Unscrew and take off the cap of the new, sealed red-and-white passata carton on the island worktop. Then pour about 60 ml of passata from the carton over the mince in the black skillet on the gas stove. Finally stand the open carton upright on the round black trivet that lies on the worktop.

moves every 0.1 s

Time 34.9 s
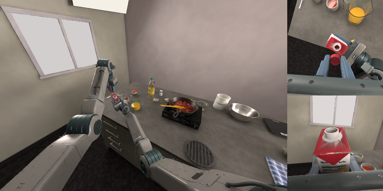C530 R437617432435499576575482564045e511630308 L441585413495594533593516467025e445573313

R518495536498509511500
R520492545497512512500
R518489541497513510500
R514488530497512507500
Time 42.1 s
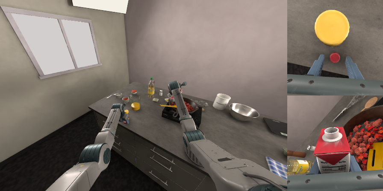C530 R575611444533567566542553426045e570619330 L459664408512596527591500459050e450606302

R487501499503500525500 L489473489
R488503499503500524500 L480466484
R489505498503500523500 L471463478500500500540
R491505498503500520500 L461460473500500500540
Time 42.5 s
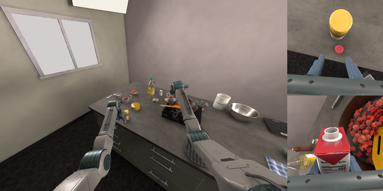C530 R571613444515571569526564428045e575619329 L452655404512596527591500459050e450612299

R493505498502500518500 L455460470500500500540
R495502498502500514500 L453460470500500500540
R496501498501500510500 L455462471500500500540
L462469476500500500540
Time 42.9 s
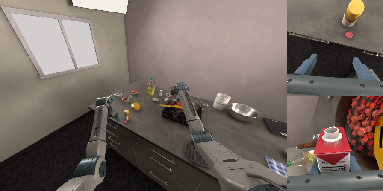C530 R570615445504571570516569429045e579619327 L438643395512595527591500459090e445618295

L472476482500500500523
L483486488
hold
hold
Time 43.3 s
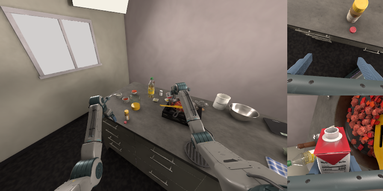C530 R570615445503571570515569429045e580619327 L433638392512595527591500459109e442620294

hold
hold
hold
hold
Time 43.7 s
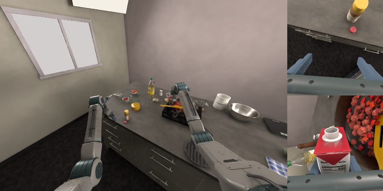C530 R570615445503571570515569429045e580619327 L433638392512596527591500459109e441620294

hold
hold
hold
L499499499
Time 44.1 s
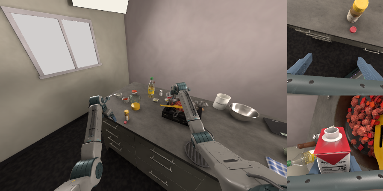C530 R570615445503571570515569429045e580619327 L433638392512596527591500459109e441620294

hold
hold
hold
hold
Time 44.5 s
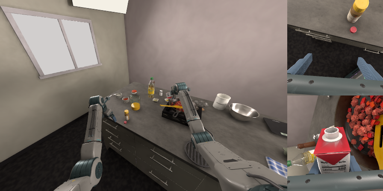C530 R570615445503571570515569429045e580619327 L433638392512596527591500459109e441620294

R493502498501500507500
R487506498502499513500
R487508498503499517500
R490505498503500518500
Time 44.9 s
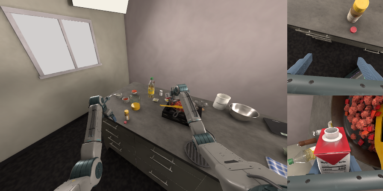C530 R567618445494570571507572431045e582620326 L433638392512596527591500459109e441620294

R495501498502500513500
hold
hold
hold
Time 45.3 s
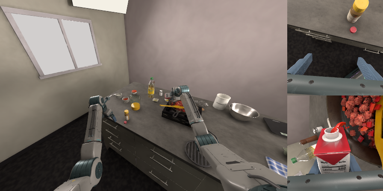C530 R566619445487568572500573431045e584621324 L432638392512596527591500459109e441620294

hold
hold
hold
hold
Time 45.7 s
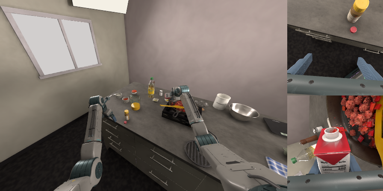C530 R566619445487568572500573431045e584621324 L432639392512596527591500459109e441620294

hold
hold
hold
hold
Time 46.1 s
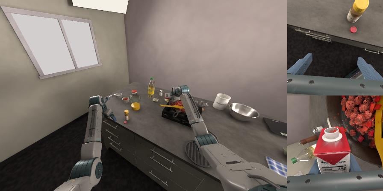C530 R566619445487568572500573431045e584621324 L432638392512596527591500459109e441620294

hold
hold
hold
hold
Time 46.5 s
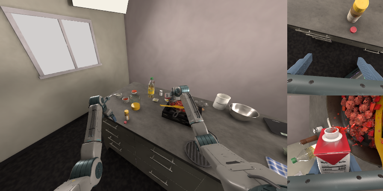C530 R566619445487568572500573431045e584621324 L432638392512596527591500459109e441620294

hold
hold
hold
hold
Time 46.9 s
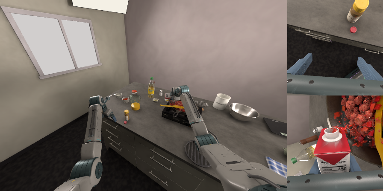C530 R566619445487568572500573431045e584621324 L432638392512596527591500459109e441620294

hold
hold
hold
hold
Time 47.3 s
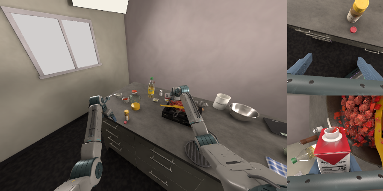C530 R566619445487568572500573431045e584621324 L432638392512596527591500459109e441620294

hold
hold
hold
hold
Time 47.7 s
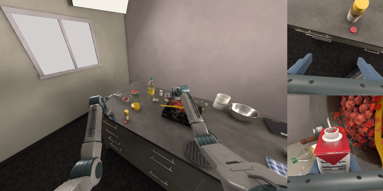C530 R566619445487568572500573431045e584621324 L432638392512596527591500459109e441620294

hold
hold
hold
hold
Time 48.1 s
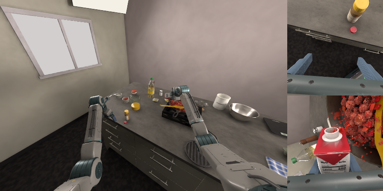C530 R566619445487568572500573431045e584621324 L432638392512596527591500459109e441620294

hold
hold
hold
R499497498501500501500
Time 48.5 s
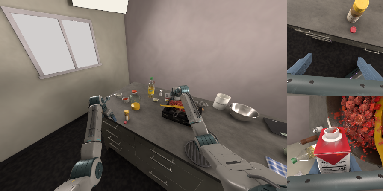C530 R566619445487568572500573431045e584621324 L432638392512596527591500459109e441620294

R498497498501500508500
R497497498502500514500
R498497498502500513500
hold
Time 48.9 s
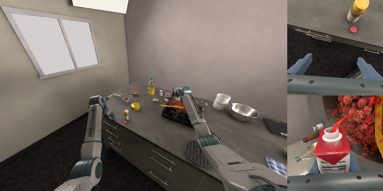C530 R565619445479565573491573433045e587621323 L432638392512596527591500459109e441620294

hold
R499496498500500501500
hold
hold
